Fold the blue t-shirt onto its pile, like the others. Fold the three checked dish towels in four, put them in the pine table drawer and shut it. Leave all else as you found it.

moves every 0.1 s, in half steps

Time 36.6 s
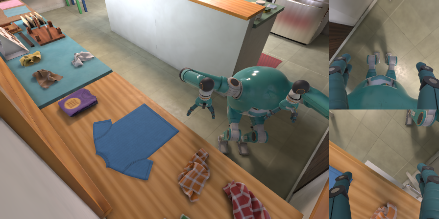C547 R552724442500600500600500491126t500425646i512574647m488574647e533699506 L662718430500600500400500508126t500575645i512426647m488426647e724695409

hold
R500498500 L500498500
R500490500e500492503 L500490500e502488504
R499482502e500482503 L500482503e504478505
R500476503e499474504 L500474503e504472508
R502470501e500468503 L500470500e504468508
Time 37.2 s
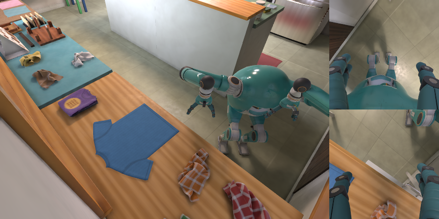C547 R552720442500600500600500491126t500425646i512574647m488574647e533696506 L662715431500600500400500508126t500575645i512426647m488426647e724691411

R500462500e502464501 L500464500e503462510
R500454500e500464497 L500456500e502458511
R500448500e501458498 L500448500e500452513
R500454500497500500500e502458501 L500454500497500500500e502456511
R500462500e500462503 L500462500e503462510
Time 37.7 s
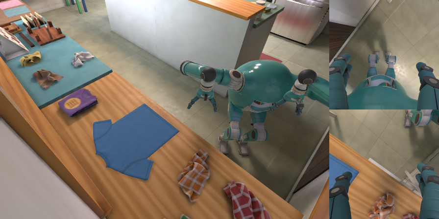C547 R552708442500600500600500491126t500425646i512574647m488574647e534685506 L662702431500600499400500508126t500575645i512426647m488426647e725679414

R500464500500500500500e502462501 L500464500e504462508
R500462500e503460500 L500460500e503460510
R500464500e502462501 L500462500e501464508
R500464500e500464500 L500466500e502464507
R500460500e502460501 L500462500e502460507
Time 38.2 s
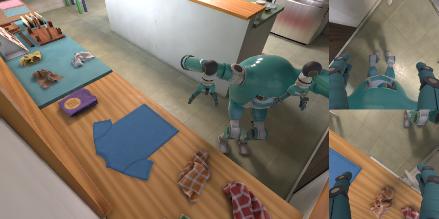C547 R552698442500600500600500491126t500425646i512574647m488574647e534675506 L662692431500600499400500508126t500575645i512426647m488426647e726669416

R499454502497500500500e502456504 L500458500e503458510
R499454504e502460507 L500458500e501460508
R501454506497500500500e501462508 L500462500e502462507
R502454507496500499500e500462510 L500462500e502460507
R501448508494500501500e500460513 L500458500e502458507
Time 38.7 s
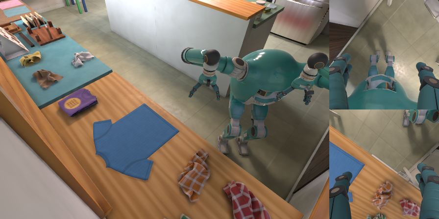C547 R552685443500600497600500491126t500425646i512574647m488574647e534664508 L662681431500600499400500508126t500575645i512426647m488426647e726658418

R500442510494500501500e502456514 L500454500e501454508
R501444508494500501500e500456513 L500456500e501456508
R501444508494500501500e500458513 L500458500e501456508
R502438511492500501500e501454516 L500454500e503454510
R502434514492500501500e501452518 L500452500e502452511
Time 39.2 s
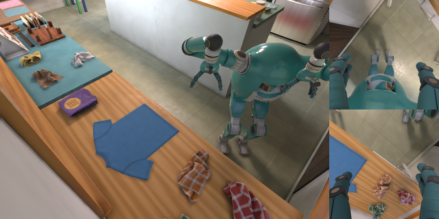C547 R552669446499600491600500491126t500425646i512574647m488574647e535652512 L662669431500600499400500508126t500575645i512426647m488426647e727645420

R501432516492500501500e503452520 L499452502e502452511
R501432516492500501500e503452520 L499456502e503452512
R501442508496500499500e502454511 L500458500e505452514
R500466493504500498500e500458493 L500458500e505452514
R497500465520500497500e505458461 L500452500497500500500e505448516
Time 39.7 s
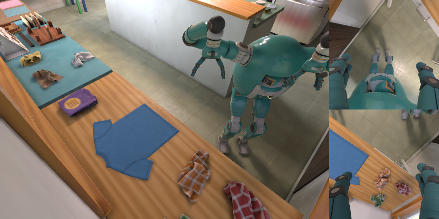C547 R552654448499599486600500491126t500425646i512574647m488574647e535639514 L662658431500600499400500508126t500575645i512426647m488426647e727632424

R496512459524500498500e508456453 L500452500e506448519
R498496476516500499500e508454476 L500456500e506450519
R499470494e507448500 L500460503e504452521
R499458502e509442512 L499456504e505450526
R500460500e511438516 L500460500e507450530
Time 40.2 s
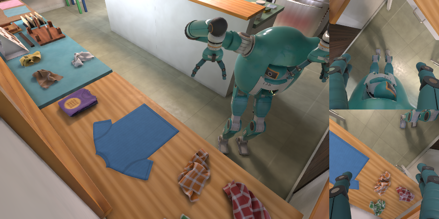C547 R552649443500600498600500491126t500425646i512574647m488574647e537625509 L662644432500600498400500508126t500575645i512426647m488426647e729618430

R501468498500500500500e515434516 L500468497e507454533
R501476496e518438516 L501476496e506460535
R500484497503500500500e516452509 L501484496503500500500e502476527
R500494497e512470504 L501492496e501488516
R499502494e504484501 L499504494503500500500
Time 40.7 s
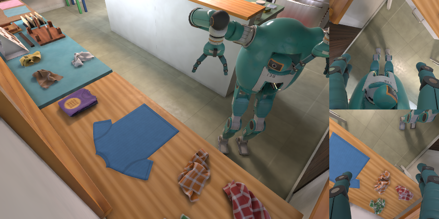C547 R552643442500600500600500491126t500425646i512574647m488574647e541611512 L662638431500600499400500508126t500575645i512426647m488426647e730610437

R500502497500500500500
L500496500
L500494503
hold
R500496500 E510500
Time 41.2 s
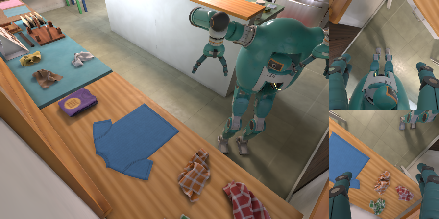C547 R552644442500600500600500491126t500425646i512574647m488574647e542610512 L662639430500600500400500508126t500575645i512426647m488426647e730610437

hold
hold
hold
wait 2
E500501
E500514
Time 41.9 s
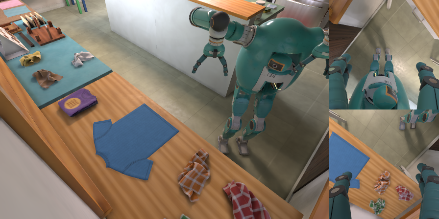C547 R552644442500600500600500491126t500425646i512574647m488574647e542610512 L662639430500600500400500508126t500575645i512426647m488426647e730610437

E500541
E500572
E500593
E500593
E500571
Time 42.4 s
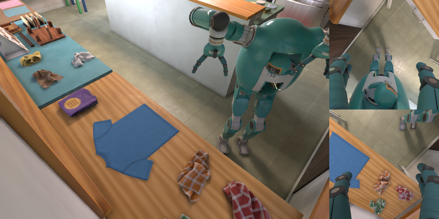C547 R552644442500600500600500491126t500425646i512574647m488574647e542610512 L662639430500600500400500508126t500575645i512426647m488426647e730610437

hold
hold
hold
hold
hold
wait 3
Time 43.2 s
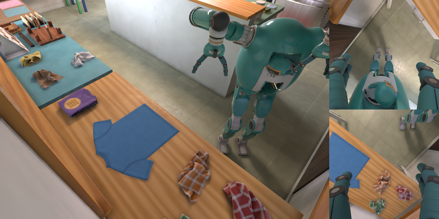C547 R552644442500600500600500491126t500425646i512574647m488574647e542610512 L662639430500600500400500508126t500575645i512426647m488426647e730610437

B501497498
B503494495
B505491492
B507489489
B508486487
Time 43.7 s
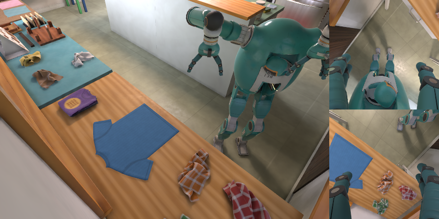C547 R545644443500600500599500488126t500425646i512574647m488574647e538610513 L655639429500600500401500511126t500575645i512426647m488426647e724610434

B509483484
B511480482
B512478480
B513476478
B514473475
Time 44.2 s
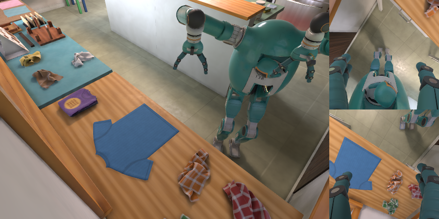C547 R527644448500600500598500481126t500425646i512574647m488574647e526610518 L636639425500600500402500519126t500575645i512426647m488426647e706610426

B515471473
B516469472
B518468471
B519466469
B519464467
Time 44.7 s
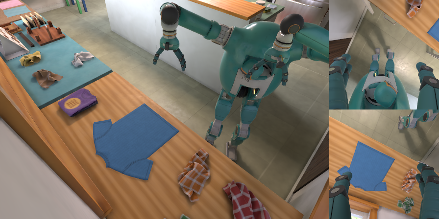C547 R501644457500600500595500470126t500425646i512574647m488574647e508610527 L607638422500600500404500530126t500575645i512426647m488426647e677610416

B519463466
B520462465
B520461464
B520460464
B521460464
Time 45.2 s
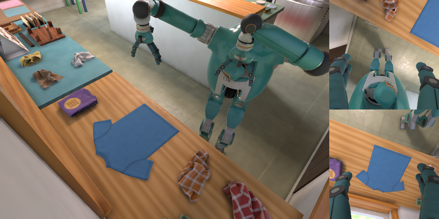C547 R471644472500600500590500457126t500425646i512574647m488574647e488610541 L571639424500600500409500542126t500575645i512426647m488426647e641610408

B521460463
B521459463
B521460463
R499500502 B521460464
B521461464
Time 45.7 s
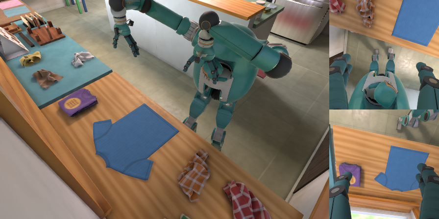C547 R443644492500600500584500445126t500425646i512574647m488574647e469610557 L535638430500600500416500554126t500575645i512426647m488426647e602610405

B520462465
B519463466
B519464468
B518466469
B517467470
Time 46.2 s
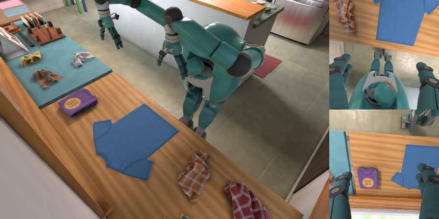C547 R422644511500600500577500436126t500425646i512574647m488574647e454610575 L507638439500600500423500563126t500575645i512426647m488426647e566610406

B516469472
B516471474
B515474475
B513476477
B511478480
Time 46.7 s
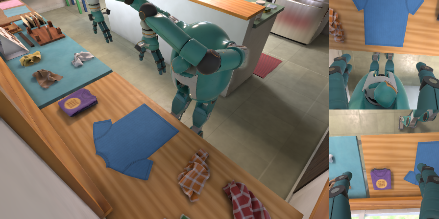C547 R405644531500600500570500428126t500425646i512574647m488574647e444610590 L481639450500600500430500571126t500575645i512426647m488426647e539610411

B510481483
B509484485
B508486487
B506489490
B505492492
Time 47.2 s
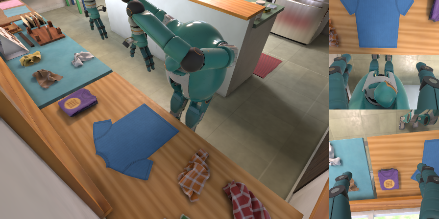C547 R397644541500600500566500425126t500425646i512574647m488574647e439610598 L470639456500600500434500575126t500575645i512426647m488426647e524610415

B503495495
hold
hold
hold
E514503
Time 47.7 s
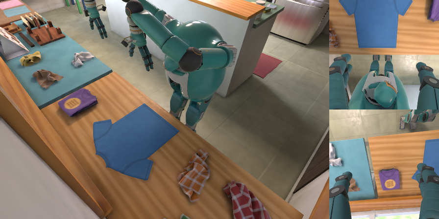C547 R397644542500600500566500425126t500425646i512574647m488574647e438610599 L469638457500600500434500575126t500575645i512426647m488426647e522610415

E542509
E574517
E596522
E599523
E581518
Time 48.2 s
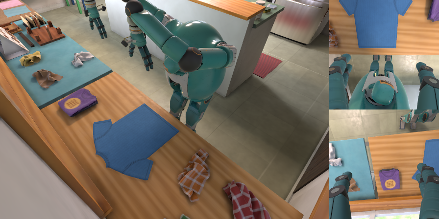C547 R397644542500600500566500425126t500425646i512574647m488574647e438610599 L469638457500600500434500575126t500575645i512426647m488426647e522610415

E550511
hold
hold
hold
hold
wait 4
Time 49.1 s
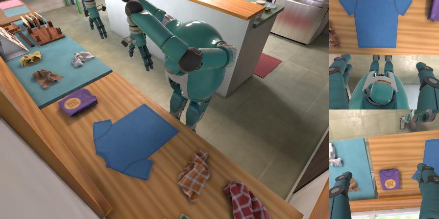C547 R397644542500600500566500425126t500425646i512574647m488574647e438610599 L469638457500600500434500575126t500575645i512426647m488426647e522610415

R499498502500496500500
R499494506497494501500
R498492508496492503500
R497492510496488503500
R497490512496484503500
